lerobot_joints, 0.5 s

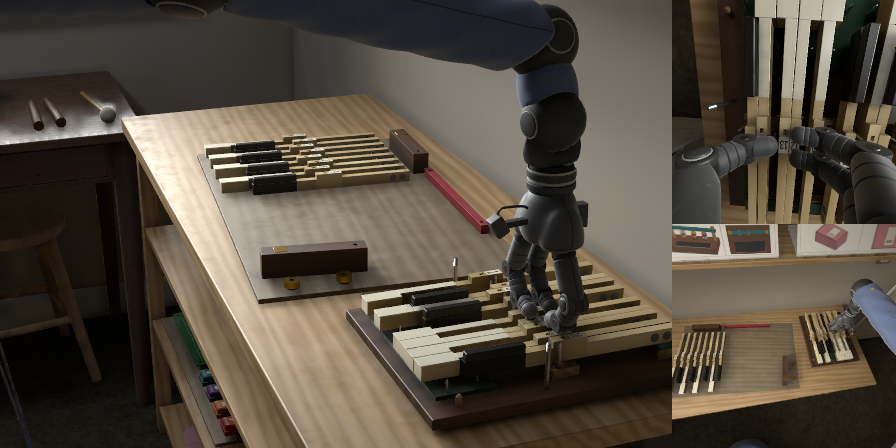R joints 106 54 -129 59 -71 19 7, 844 -762 67, 2 -3 -100, 2 100 -3, 13, tips 0 -19 159, 15 17 160, -15 17 161. Torso joints 678. Base. Camera 173 -1884 714, 30 88 -37, 94 -33 -1
{"j1.pos": 105.7, "j2.pos": 53.5, "j3.pos": -129.1, "j4.pos": 58.6, "j5.pos": -70.7, "j6.pos": 19.3, "j7.pos": 6.7, "grip.pos": 9, "thumb_x.pos": 0.0, "thumb_y.pos": -18.8, "thumb_z.pos": 159.2, "index_x.pos": 15.2, "index_y.pos": 16.9, "index_z.pos": 159.8, "middle_x.pos": -15.2, "middle_y.pos": 17.1, "middle_z.pos": 160.6, "t1.pos": 678.0, "forward.pos": 0.0, "left.pos": 0.0, "turn_left.pos": 0.0}

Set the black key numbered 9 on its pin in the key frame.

{"j1.pos": 107.0, "j2.pos": 53.9, "j3.pos": -128.5, "j4.pos": 60.6, "j5.pos": -71.9, "j6.pos": 18.4, "j7.pos": 7.7, "grip.pos": 10, "thumb_x.pos": 0.0, "thumb_y.pos": -19.3, "thumb_z.pos": 159.1, "index_x.pos": 15.2, "index_y.pos": 17.8, "index_z.pos": 160.0, "middle_x.pos": -15.2, "middle_y.pos": 17.8, "middle_z.pos": 160.6, "t1.pos": 678.0, "forward.pos": 0.0, "left.pos": 0.0, "turn_left.pos": 0.0}
